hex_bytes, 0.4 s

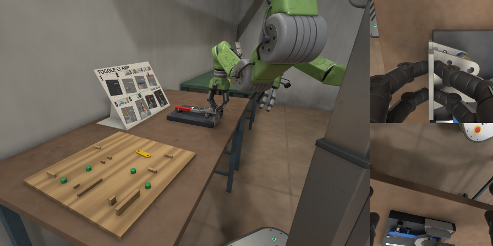R 370 280 930, -35 94 1, -2 0 -100, 126, tips 18 -74 147, 18 74 147, -18 74 147, -18 -74 147. L 161 301 909, -1 100 1, -90 -1 43, 0, tips 19 7 146, 18 -9 146, -18 -8 146, -18 8 146. Base. Camera 391, 0 39 92, 100 -1 0

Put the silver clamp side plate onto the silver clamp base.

8008008008008008000008008008008008008008008008008008008007FE804826800800800FFF800800800800800800800800800800800800800800800
